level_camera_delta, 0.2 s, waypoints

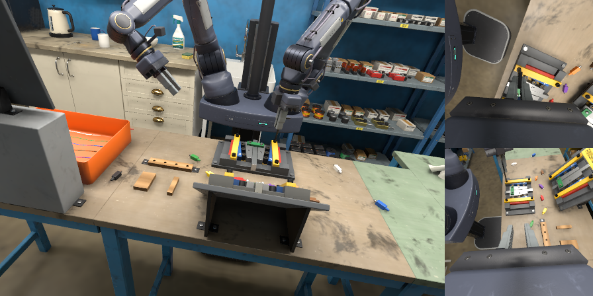R -121 272 766, 70 70 -10, -13 0 -99, 24. L 232 369 780, -5 100 -1, 17 0 -98, 6. Base. Camera 487, 5 52 85, 100 -10 0

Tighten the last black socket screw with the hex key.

L501501501500560500495 B500500500
